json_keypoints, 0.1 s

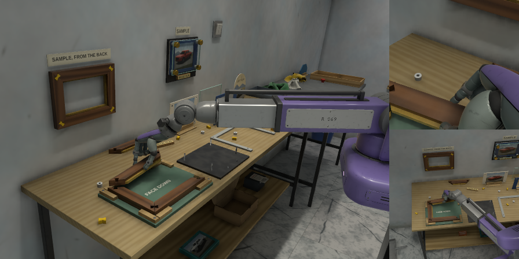R 777 268 65, 5 42 -91, 97 -23 -6, 11, tips 14 25 121, 15 69 123, 7 32 70, -8 28 65, -17 31 57. Base. Camera 309 1113 578, 30 -88 -37, -94 -35 6
{"arm": {"points": [771.3, 217.8, 173.3, 761.8, 272.1, 65.5, 791.9, 264.9, 63.7], "thumb": [14.0, 24.7, 121.5], "index": [15.3, 68.9, 122.9], "middle": [7.1, 32.3, 70.2], "ring": [-8.1, 28.5, 64.5], "little": [-17.0, 31.0, 56.5]}, "base": [0.0, 0.0, 0.000]}

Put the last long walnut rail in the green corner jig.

{"arm": {"points": [770.5, 216.4, 167.2, 767.0, 270.1, 59.5, 786.3, 265.3, 58.3], "thumb": [14.9, 35.6, 118.5], "index": [16.1, 57.6, 121.0], "middle": [7.0, 32.2, 70.7], "ring": [-8.3, 28.6, 63.5], "little": [-16.5, 31.0, 57.4]}, "base": [0.1, 0.0, 0.000]}
